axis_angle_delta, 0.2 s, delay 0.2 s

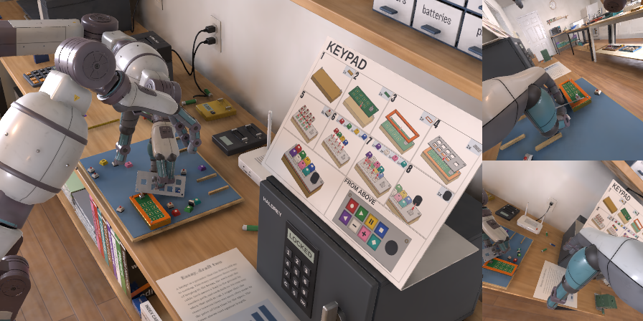R 498 -546 340, 0 0 -100, 100 0 0, 119, tips 21 -14 152, 30 130 154, 6 130 155. L 560 -300 53, -24 -23 -94, 0 97 -24, 0, tips 25 -42 131, 28 -68 133, 9 -53 89. Camera 243 -1536 1018, 34 75 -57, 92 -40 1

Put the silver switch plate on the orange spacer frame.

right position: 0.0 0.0 0.0
left position: -0.1 -0.5 0.7; rotation: -0.01 -0.42 -0.91 5.0; thumb: -0.1 -0.2 0.1; index: 0.0 0.2 0.1; middle: 0.0 0.0 -0.7
